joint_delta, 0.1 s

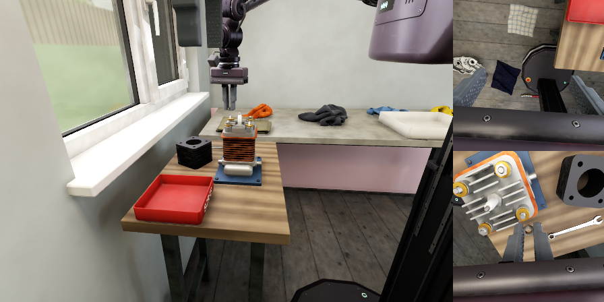R joints 109 48 -123 105 -69 8 -108, 468 -243 215, 0 0 -100, 96 -29 0, 12. L joints 143 45 -128 115 -78 33 151, 434 227 399, 0 0 -100, 0 -100 0, 110. Torso joints 838. Base. Camera 369 512 383, 14 -91 -40, -99 -14 -2

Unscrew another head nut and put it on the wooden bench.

R469518527477486486705488 L500500500499500500500500 B500500500
